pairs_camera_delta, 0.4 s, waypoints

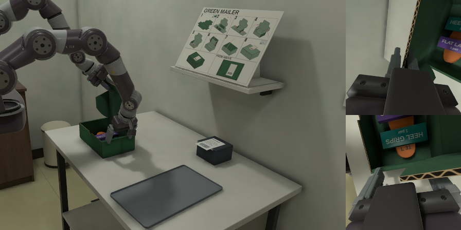R -234 97 1318, -34 69 64, 79 -16 59, 93. L -281 -123 1435, 61 61 50, -60 77 -20, 15. Base. Camera 632, 5 -94 -33

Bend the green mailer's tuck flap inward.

R: position x=-3 y=+11 z=+5 rotation rx=-0.8 ry=+0.5 rz=-0.5 grip=+1 | L: position x=+6 y=+8 z=+4 rotation rx=+9.1 ry=+7.2 rz=-11.8 grip=-2 | base forward=+0 left=+0 turn_left=+0.0
